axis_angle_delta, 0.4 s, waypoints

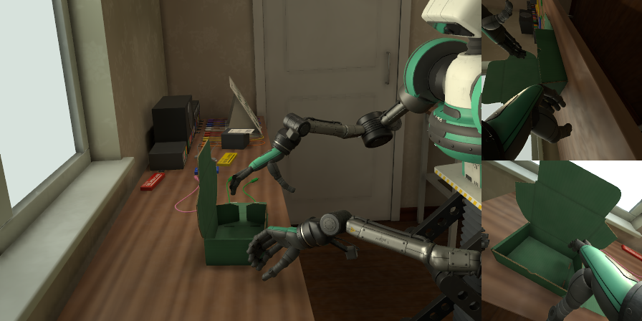R 531 -169 877, 0 25 -97, 100 -3 -1, 96, tips 15 -36 106, 21 130 107, 4 130 108, -12 131 104, -31 125 83. L 546 93 795, 71 21 -68, -30 95 -2, 36, tips 15 -21 124, 21 -72 126, 4 -72 125, -12 -72 121, -28 -75 109. Base. Camera 572 1081 1371, 1 -96 -30, -100 0 -5

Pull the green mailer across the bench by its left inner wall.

right position: -0.1 0.0 -0.1; rotation: 0.06 0.99 -0.09 0.1; thumb: 0.0 0.0 0.0; middle: 0.0 0.0 0.0; ring: 0.0 0.0 0.0; little: 0.0 0.0 0.0
left position: -0.2 0.1 0.0; rotation: -0.09 0.97 0.22 0.1; gripper: 3.6; thumb: 0.0 0.0 0.0; index: 0.0 0.0 -0.1; middle: 0.0 0.0 0.0; little: 0.0 0.0 0.0
